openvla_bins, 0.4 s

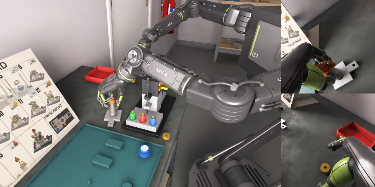R -38 -87 1024, 7 99 8, -99 8 -13, 96, tips 15 -12 123, 24 104 125, 7 106 125, -10 40 66, -22 39 60. L -106 38 778, 0 84 54, 99 6 -9, 17, tips 15 -30 124, 24 -62 125, 6 -61 125, -10 -42 56, -22 -42 51. Base. Camera 507, 1 -85 -53

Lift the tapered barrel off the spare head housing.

128 128 128 128 128 128 255 128 128 128 128 128 128 128 128 128 128 128 128 128 128 128 128 130 129 128 128 128 88 128 143 130 128 117 129 128 113 130 128 129 130 128 128 128 128 128 128
